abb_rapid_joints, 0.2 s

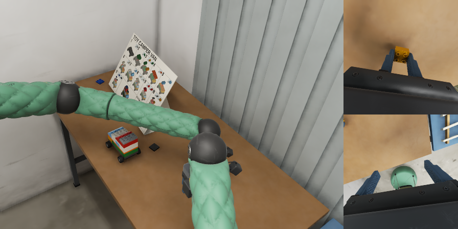R joints 63 36 -63 109 -108 106 -115, 732 -107 255, 0 0 -100, 0 -100 0, 110. L joints 60 25 -70 74 62 -88 -9, 908 121 50, 0 0 -100, -80 -60 0, 30. Torso joints 727. Base. Camera 407 -499 993, 38 66 -65, 89 -46 5
T_ROB_R: MoveAbsJ [63.1,35.6,-63.1,108.9,-108.4,106.0,-114.6], vmax, fine, tool0;
T_ROB_R: g_MoveTo 110.0;
T_ROB_L: MoveAbsJ [60.4,25.5,-69.8,73.8,62.3,-87.9,-9.0], vmax, fine, tool0;
T_ROB_L: g_MoveTo 30.4;
Set_torso [726.9];
Set_base [0.0,0.0,0.0];

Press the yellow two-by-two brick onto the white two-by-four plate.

T_ROB_R: MoveAbsJ [63.0,35.6,-63.1,108.9,-108.4,105.9,-114.6], vmax, fine, tool0;
T_ROB_L: MoveAbsJ [60.9,32.1,-69.5,82.3,65.3,-90.1,-11.4], vmax, fine, tool0;
T_ROB_L: g_MoveTo 0.0;
Set_torso [728.0];
Set_base [0.0,-0.1,0.0];
